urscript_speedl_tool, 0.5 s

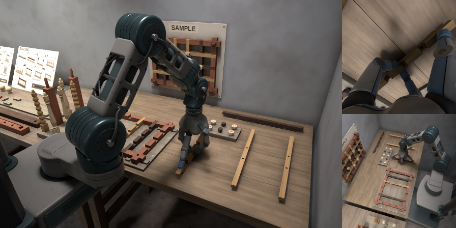R 69 582 768, 0 100 0, -90 0 44, 9, tips 0 -14 157, 117 0 144, 0 14 157, -117 0 144. Base. Camera 1410, -1 48 87, 100 3 0

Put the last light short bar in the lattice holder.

speedl(in_tool([-0.006, 0.110, -0.106, -0.03, 0.00, 0.02]), a=5)
rq_move(255)
set_thumb([0.000, 0.000, 0.000])
set_index([-0.006, 0.000, 0.005])
set_middle([0.000, 0.000, 0.000])
set_ring([0.000, 0.000, 0.000])
set_base([0.000, 0.000, 0.000])
